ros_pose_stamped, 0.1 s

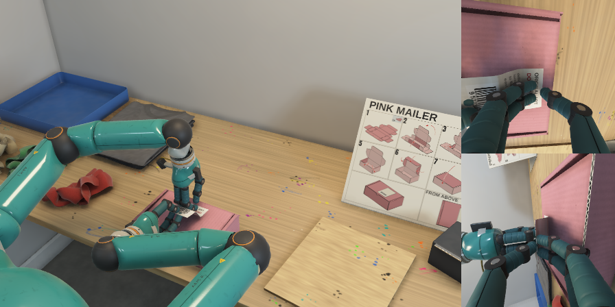R 507 65 119, 96 13 -27, -27 -2 -96, 0, tips 0 -9 144, 12 5 145, -12 5 145. L 588 80 94, 14 2 -99, 98 14 14, 5, tips 0 12 145, 12 -11 147, -12 -10 147. Base. Camera -125 -661 954, 63 53 -57, 62 -78 -4
right_pose: {position: {x: 0.5072, y: 0.0649, z: 0.1192}, orientation: {x: -0.594, y: 0.529, z: -0.396, w: 0.459}}
right_gripper: {position: 0.0000}
right_thumb: {thumb_x: 0.0000, thumb_y: -0.0088, thumb_z: 0.1436}
right_index: {index_x: 0.0115, index_y: 0.0045, index_z: 0.1451}
right_middle: {middle_x: -0.0115, middle_y: 0.0048, middle_z: 0.1451}
left_pose: {position: {x: 0.5884, y: 0.0797, z: 0.0942}, orientation: {x: 0.655, y: 0.752, z: 0.052, w: 0.046}}
left_gripper: {position: 0.0051}
left_thumb: {thumb_x: 0.0000, thumb_y: 0.0117, thumb_z: 0.1454}
left_index: {index_x: 0.0115, index_y: -0.0107, index_z: 0.1466}
left_middle: {middle_x: -0.0115, middle_y: -0.0104, middle_z: 0.1465}
base: {forward: 0.0000, left: 0.0000, turn_left: 0.000}

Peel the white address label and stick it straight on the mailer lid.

right_pose: {position: {x: 0.5086, y: 0.0653, z: 0.1201}, orientation: {x: -0.594, y: 0.526, z: -0.399, w: 0.459}}
right_thumb: {thumb_x: 0.0000, thumb_y: -0.0026, thumb_z: 0.1406}
right_index: {index_x: 0.0115, index_y: 0.0003, index_z: 0.1432}
right_middle: {middle_x: -0.0115, middle_y: 0.0004, middle_z: 0.1432}
left_pose: {position: {x: 0.5884, y: 0.0796, z: 0.0882}, orientation: {x: 0.655, y: 0.752, z: 0.051, w: 0.047}}
left_gripper: {position: 0.0055}
left_thumb: {thumb_x: 0.0000, thumb_y: 0.0123, thumb_z: 0.1455}
left_index: {index_x: 0.0115, index_y: -0.0112, index_z: 0.1467}
left_middle: {middle_x: -0.0115, middle_y: -0.0103, middle_z: 0.1468}
base: {forward: -0.0001, left: -0.0001, turn_left: 0.000}
